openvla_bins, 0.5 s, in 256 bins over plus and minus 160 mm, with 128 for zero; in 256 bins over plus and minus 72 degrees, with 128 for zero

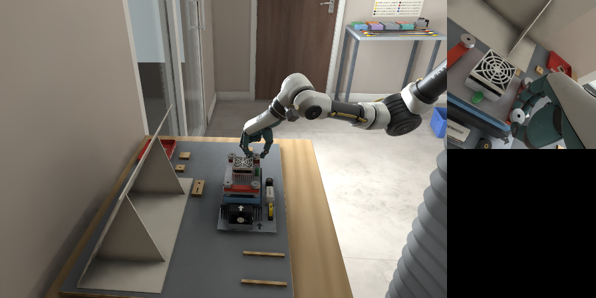R 97 16 958, 3 86 51, -99 -3 11, 16, tips 14 31 123, 24 62 125, 6 62 125, -10 40 62, -21 39 56. Base. Camera 1466, -2 -85 -52

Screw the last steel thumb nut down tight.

128 128 129 131 211 178 0 128 130 128 128 126 127 127 127 128 128 129 125 127 129 126 128 128 128
